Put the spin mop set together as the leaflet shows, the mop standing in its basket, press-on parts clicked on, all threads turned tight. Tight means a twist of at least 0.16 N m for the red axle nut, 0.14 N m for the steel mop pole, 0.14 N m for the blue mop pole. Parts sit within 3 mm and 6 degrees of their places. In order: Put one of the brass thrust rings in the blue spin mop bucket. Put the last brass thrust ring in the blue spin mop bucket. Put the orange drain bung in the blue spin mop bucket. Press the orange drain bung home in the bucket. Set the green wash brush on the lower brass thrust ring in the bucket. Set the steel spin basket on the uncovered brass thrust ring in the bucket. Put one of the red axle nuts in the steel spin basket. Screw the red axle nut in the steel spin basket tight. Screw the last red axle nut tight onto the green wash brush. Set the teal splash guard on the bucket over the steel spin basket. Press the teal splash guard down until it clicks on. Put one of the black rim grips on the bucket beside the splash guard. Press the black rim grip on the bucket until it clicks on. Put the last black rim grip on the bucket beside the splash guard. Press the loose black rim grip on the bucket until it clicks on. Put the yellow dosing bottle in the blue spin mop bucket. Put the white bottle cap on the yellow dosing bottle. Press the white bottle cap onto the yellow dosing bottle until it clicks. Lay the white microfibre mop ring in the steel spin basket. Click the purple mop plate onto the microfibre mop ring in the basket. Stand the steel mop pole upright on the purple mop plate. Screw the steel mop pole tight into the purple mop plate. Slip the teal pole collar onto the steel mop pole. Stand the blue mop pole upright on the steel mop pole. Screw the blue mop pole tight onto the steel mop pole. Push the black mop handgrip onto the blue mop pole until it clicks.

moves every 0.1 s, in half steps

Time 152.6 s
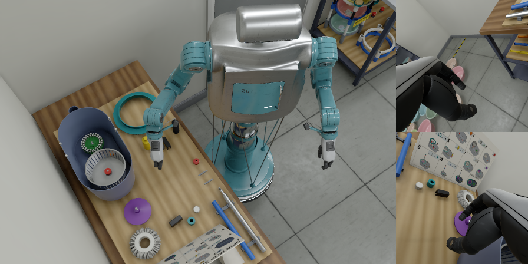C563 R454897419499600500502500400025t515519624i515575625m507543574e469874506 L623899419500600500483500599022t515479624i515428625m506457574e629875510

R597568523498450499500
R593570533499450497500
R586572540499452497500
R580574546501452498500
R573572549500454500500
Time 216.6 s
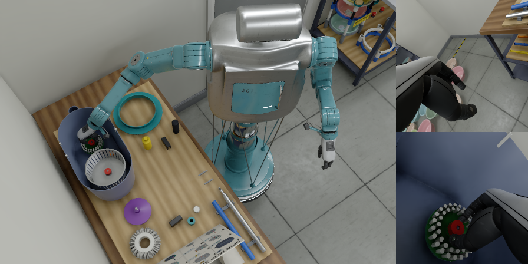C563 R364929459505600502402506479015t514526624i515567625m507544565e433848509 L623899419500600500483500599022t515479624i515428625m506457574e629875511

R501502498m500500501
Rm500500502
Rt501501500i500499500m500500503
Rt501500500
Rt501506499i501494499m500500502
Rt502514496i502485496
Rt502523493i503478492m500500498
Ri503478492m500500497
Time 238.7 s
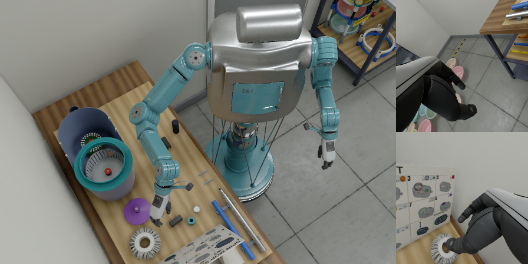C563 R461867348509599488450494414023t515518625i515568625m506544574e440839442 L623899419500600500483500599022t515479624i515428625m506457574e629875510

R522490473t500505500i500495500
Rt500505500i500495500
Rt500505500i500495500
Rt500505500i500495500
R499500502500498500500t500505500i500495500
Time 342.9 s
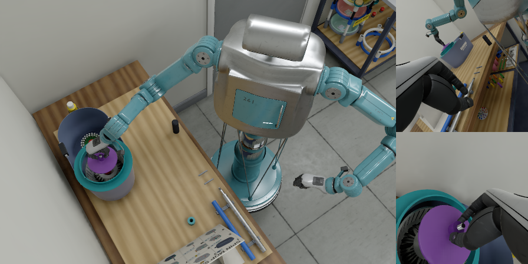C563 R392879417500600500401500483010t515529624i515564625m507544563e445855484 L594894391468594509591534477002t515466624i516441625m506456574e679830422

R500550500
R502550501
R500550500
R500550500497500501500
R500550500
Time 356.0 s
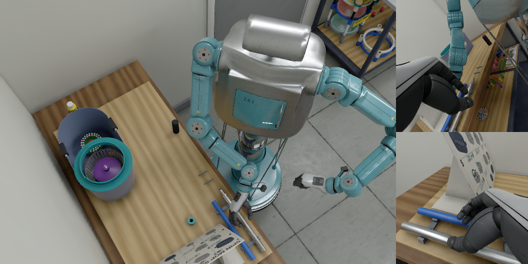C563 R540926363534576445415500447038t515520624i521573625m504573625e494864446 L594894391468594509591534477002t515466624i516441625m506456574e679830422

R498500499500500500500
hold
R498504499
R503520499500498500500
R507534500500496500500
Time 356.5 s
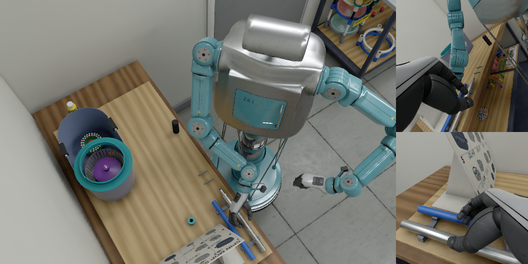C563 R540929363534577446416500446038t515520624i521573625m504573625e495865446 L594894391468594509591534477002t515466624i516441625m506456574e679830422

R507538500
R504534500t500502500i500498500m500498500
R502530501t501504500m500499500
R500528500t500502500m500499500
R500518500t500504499i500497499m500499500
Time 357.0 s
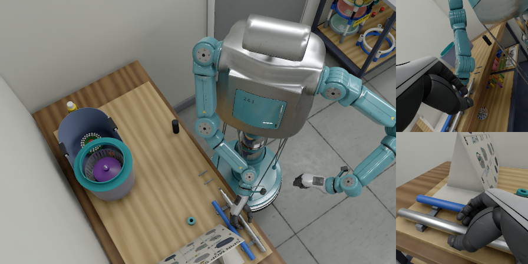C563 R542937363535576446416499445033t515523624i521571625m505570625e501866447 L595894391468594509591534477002t515466624i516441625m506456574e679830422

Rt500499500i501500500
Rm499501501
hold
Rm499502501
Rt500502500i500498500m500498500
Rt500504500i500496500m500495500
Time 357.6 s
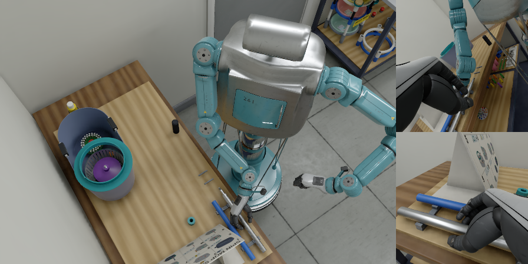C563 R542937363535577446416499445033t515523624i522571625m504570625e502866447 L595894391468594509591534477002t515466624i516441625m506456574e679830422

Rt500504500i500496500
Rt500504500i500496500m500495500
Rt500504500i500495500m500495500
Rm500495500
Rt500504500i500495500m500495500
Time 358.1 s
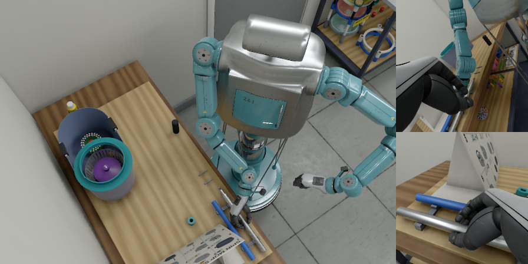C563 R541937363535577446416500445020t515528624i521564625m504562625e502866447 L594894391468594509591534477002t515466624i516441625m506456574e679830422

Rt500499500i500495500m500495500
Ri500495500m500499500
Rt500504499i499498499m500499499
Rt501513497i499496498m500498498
Rt502519495i499493497m500495498
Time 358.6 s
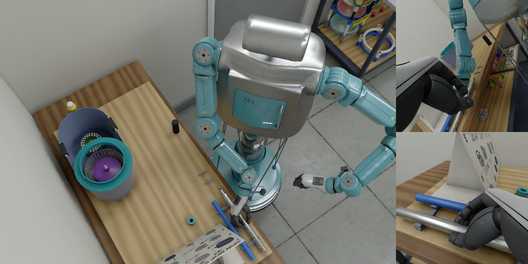C563 R541937363535577446416500446017t515528624i521561625m504560625e502866447 L594894391468594509591534477002t515466624i516441625m506456574e679830422

Rt502518495i500491497
Ri500490497m500494498
hold
hold
R498476499
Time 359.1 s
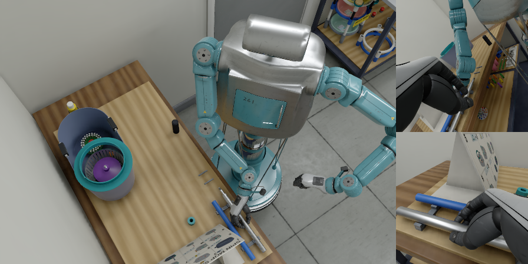C563 R541937363535577446416500446015t515530624i522561625m504559625e502866447 L594894391468594509591534477002t515466624i516441625m506456574e679830422

R497450501e457494494
R491438504503498502500
R479436508507496504500
R455434514512492510500
R433434524520488517500e406470495
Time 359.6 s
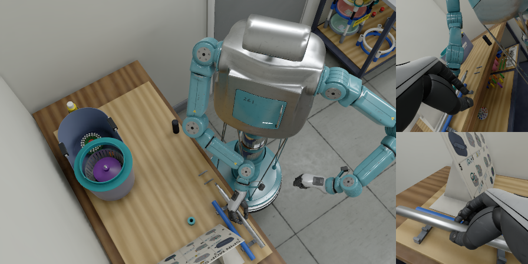C563 R536922365533580451418499443015t515530624i522561625m504559625e487863446 L595894391468594509591534477002t515466624i516441625m506456574e679830422

R415436529525486521500e399458495
R409436532527486522500e403452500
R406436533527486522500e410448504
R406436533527486522500e416444506
R406436533525488521500e424442508
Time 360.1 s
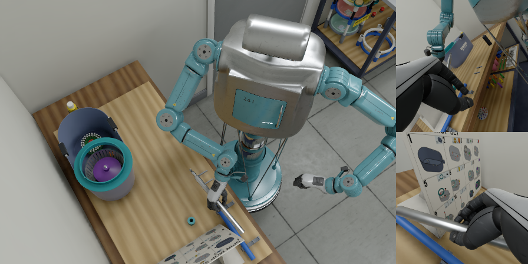C563 R512905374521594474426498433015t515530624i522561625m504559625e462851447 L594894391468594509591534477002t515466624i516441625m506456574e679830422

R405436530525490521500e431442511
R405436530522492521500e437442514
R405436530520494520500e441442519
R405436527520496520500e447444523
R403436526519496519500e452444527
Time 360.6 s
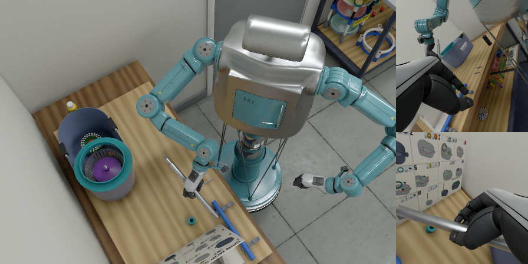C563 R486888383504600494431499427015t515530624i522561625m504559625e445835452 L594894391468594509591534477002t515466624i516441625m506456574e679830422

R405436527519498519500e455446530
R405436527518500516500e458446533
R406436528517500518500
R406438528517498518500
R405438527517498518500
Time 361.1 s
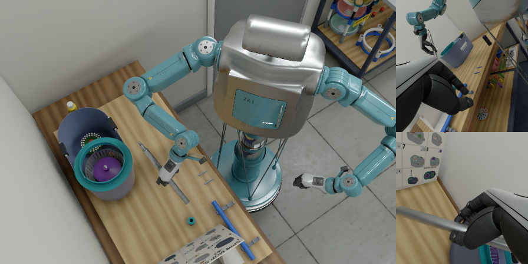C563 R460871391488599510433499426015t515530624i522561625m504559625e434822461 L594894391468594509591534477002t515466624i516441625m506456574e679830422

R404440529517498518500
R404442529518498521500
R402446531517498522500
R403450533518498523500e484464537
R400454534520496525500
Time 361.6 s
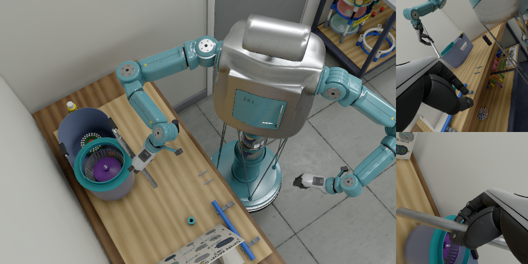C563 R433856400469592525435499424015t515530624i522561625m504559625e429812471 L594894391468594509591534477002t515466624i516441625m506456574e679830422

R399458536522496526500
R399462536522496526500
R398464537522494528500
R400468538522494528500
R406480535520494525500
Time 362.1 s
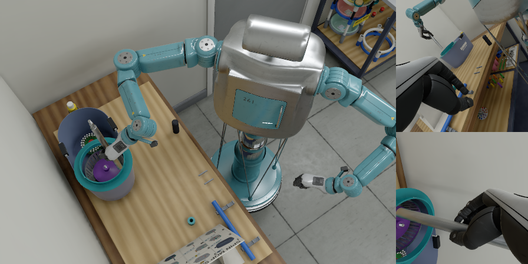C563 R405845410448575540438499421015t515530624i522561625m504559625e426808481 L594894391468594509591534477002t515466624i516441625m506456574e679830422

R420496530518496521500
R447526521512498515500
R473546509506498509500
R491534504e500500500
Re500496500
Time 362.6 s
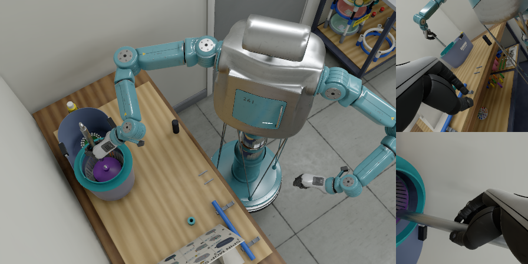C563 R392851415438564546440500420015t515530624i522561625m504559625e426809485 L594894391468594509591534477002t515466624i516441625m506456574e679830422

Rt501516495m501494497
hold
hold
hold
R501500498
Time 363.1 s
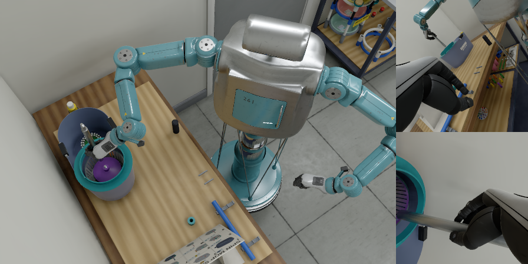C563 R392851415438564545440500420015t515530624i522561625m504559625e426809485 L594894391468594509591534477002t515466624i516441625m506456574e679830422

hold
hold
hold
R500510500498500499500
R499522502497500498500
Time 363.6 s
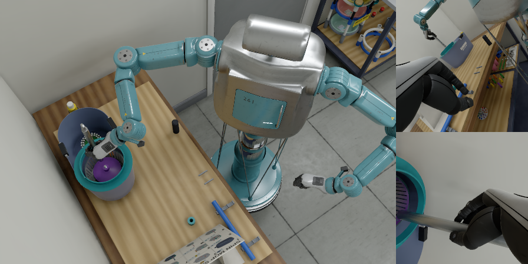C563 R392851415439565545441500420015t515530624i522561625m504559625e426809485 L594894391468594509591534477002t515466624i516441625m506456574e679830422

R498528503495500497500
R498528503495500497500
R499528502495500497500
R499524502497500498500
R499518502497500498500
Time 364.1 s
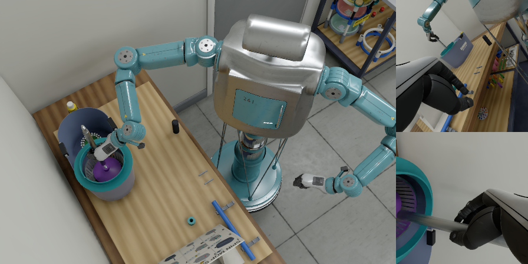C563 R392859416440568542440498420015t515530624i522561625m504559625e426811486 L594894391468594509591534477002t515466624i516441625m506456574e679830422

R499512502
hold
R500502500
hold
hold
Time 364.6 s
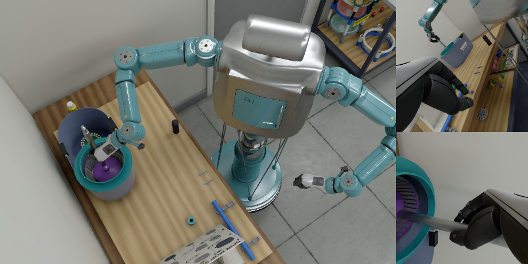C563 R391861416441569542440497420015t515530624i522561625m504559625e426811486 L594894391468594509591534477002t515466624i516441625m506456574e679830422

R500512500
R502524501
R502526501
R501520498
R501518498
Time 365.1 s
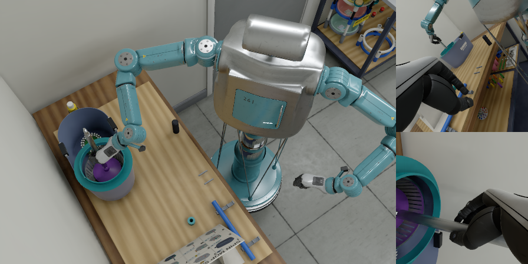C563 R392866416441569542440497420015t515530624i522561625m504559625e426813486 L594894391468594509591534477002t515466624i516441625m506456574e679830422

R500516500
R500510500
hold
hold
hold
Rt500508498i499495498m500497499
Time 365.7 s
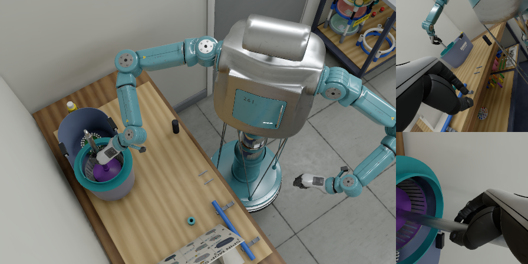C563 R392868416441569542440497420015t515530624i522561625m504559625e426814485 L594894391468594509591534477002t515466624i516441625m506456574e679830422

Rt499500500i500499500m500499500
Rt500499500i500501500m500501500
Rt500499500i500502500m500502500
Rt500499500i500502500m500503500
Rt500498500i500503500m500503500
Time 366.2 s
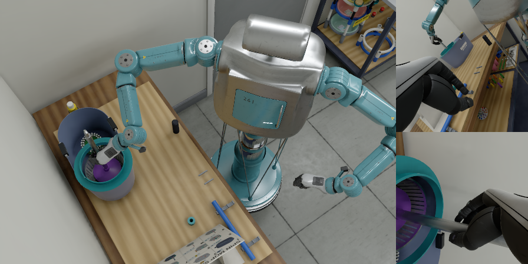C563 R392868416441569542440497420020t515528624i522564625m504562625e426814485 L594894391468594509591534477002t515466624i516441625m506456574e679830422

Rt500492500i500508500m500511500
Rt500492500i500509500m500511500
Rt500494500
Rt500498500
hold
hold
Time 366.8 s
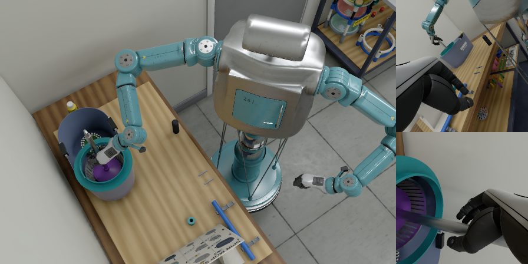C563 R392868416441569542440497420038t515520624i522573625m504573625e426814485 L594894391468594509591534477002t515466624i516441625m506456574e679830422

R500494500
R500482500i499500500
R500464500
R500446500
R500428500500500488500
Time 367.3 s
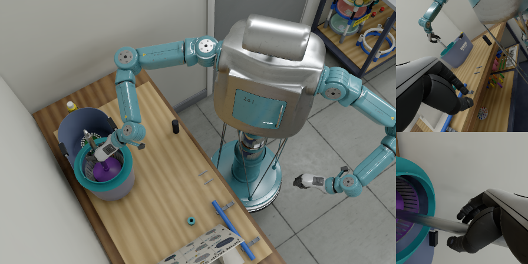C563 R392859416442570542440498420038t515520624i521573625m504573625e426812486 L594894391468594509591534477002t515466624i516441625m506456574e679830422

R498414499499502471500
R494410501499504457500
R493410500499504452500e499462494
R492420497498506451500
R494432498497510453500
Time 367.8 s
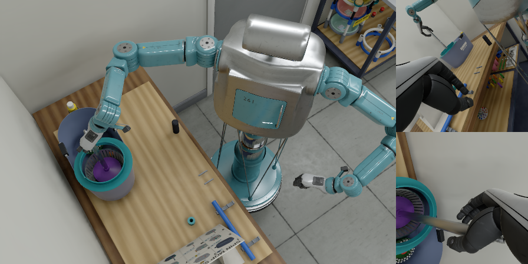C563 R391837416475587542441521422038t515520624i521573625m504573625e426803486 L594894391468594509591534477002t515466624i516441625m506456574e679830422

R494454498498510454500
R491474499498512454500
R491490499500514455500
R490498501500516455500
R496502500503490466500
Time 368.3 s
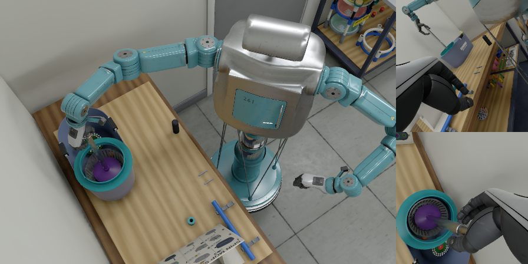C563 R391832416518589542447545428038t515520624i521573625m504573625e428799474 L594894391468594509591534477002t515466624i516441625m506456574e679830422

R503502499502442485500
R507500500501406498500
R508500503500394500500
R508500503500392500500
R508500503500392500500e498498503
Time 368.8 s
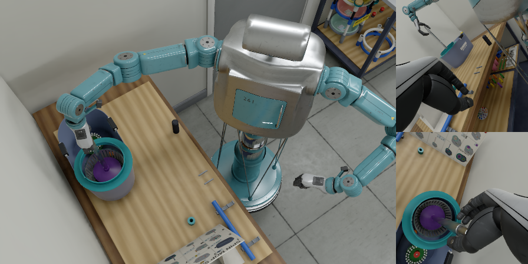C563 R392832416481588543522546414038t515520624i521573625m504573625e429799471 L594894391468594509591534477002t515466624i516441625m506456574e679830422

R507502507500392500500e498498503
R506500509500392500500e498500503
R503500507500414500500e498500499
R502500501500458500500
hold
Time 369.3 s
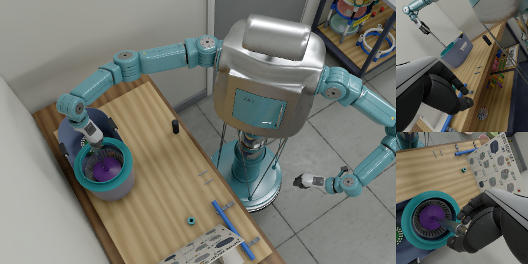C563 R392832416458588521572546448038t515520624i521573625m504573625e428799472 L594894391468594509591534477002t515466624i516441625m506456574e679830422

hold
R500500500500500500500
hold
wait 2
Re500486504 Le500502500
Re500478507
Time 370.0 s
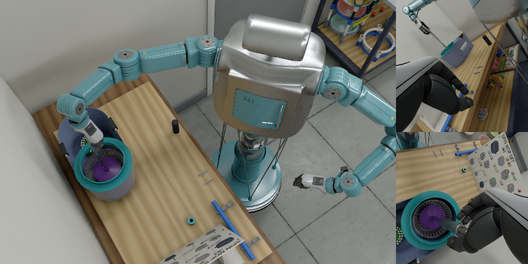C563 R392832416458588521572546448038t515520624i521573625m504573625e428798472 L594894391468594509591534477002t515466624i516441625m506456574e679830422

Re500478507
Re502480508
hold
Re501484503
hold
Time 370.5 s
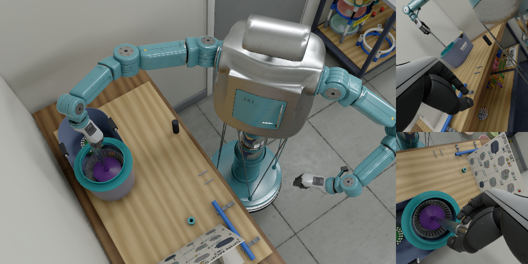C563 R392832416458588521572546448038t515520624i521573625m504573625e429793474 L594894391468594509591534477002t515466624i516441625m506456574e679830422

Re502486504
hold
hold
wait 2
R498500499t500505500i500495500m500495500
Ri500490500
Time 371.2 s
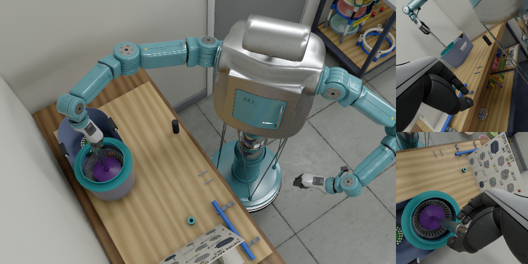C563 R392832416458588521572546448036t515521624i521572625m504573625e429791474 L594894391468594509591534477002t515466624i516441625m506456574e679830422

Rt500505500i500495500m500495500
R499500502t500505500i500494500m500494500
Rt500499500i500499500m500495500
Rt500505499i500494499m500499499
Rt501510497i500491497m500499498
